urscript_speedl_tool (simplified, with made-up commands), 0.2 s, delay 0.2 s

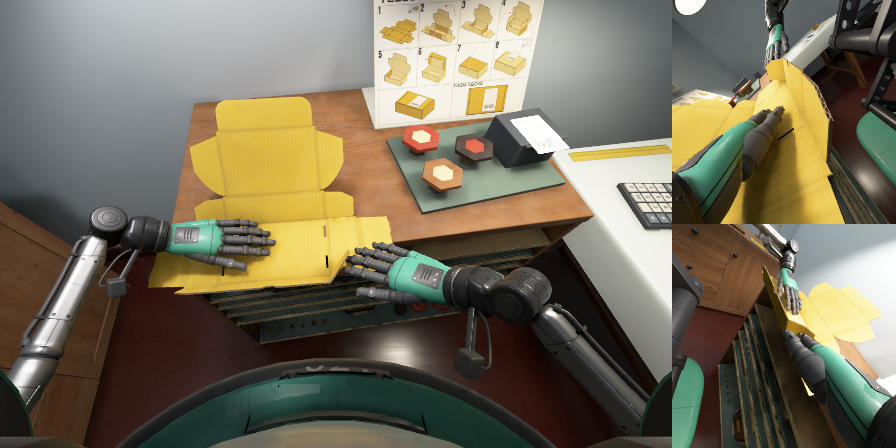R 104 522 172, -12 99 8, -84 -14 52, 29, tips 55 104 74, 27 143 97, 5 152 103, -17 145 97, -40 123 85. L -227 568 264, 26 96 7, -96 27 -12, 30, tips 55 -104 74, 27 -143 97, 5 -154 101, -18 -144 98, -40 -123 85. Base. Head 0 54. Camera 1358, 0 84 54, 100 0 0

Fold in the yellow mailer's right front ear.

right: speedl(in_tool([-0.029, 0.047, -0.011, 0.05, 0.06, -0.62]), a=5)
right: rq_move(176)
right: set_thumb([0.000, 0.000, 0.000])
right: set_index([0.000, 0.000, 0.000])
right: set_middle([0.000, 0.000, 0.000])
right: set_ring([0.000, 0.000, 0.000])
right: set_little([0.000, 0.000, 0.000])
left: speedl(in_tool([0.000, 0.000, 0.000, 0.00, 0.00, 0.00]), a=5)
left: rq_move(216)
left: set_thumb([0.000, 0.000, 0.000])
left: set_index([0.000, 0.000, 0.000])
left: set_middle([-0.002, 0.006, 0.001])
left: set_ring([0.000, 0.000, 0.000])
left: set_little([0.000, 0.000, 0.000])
set_base([0.000, 0.000, 0.00])
set_head([0.00, 0.00])
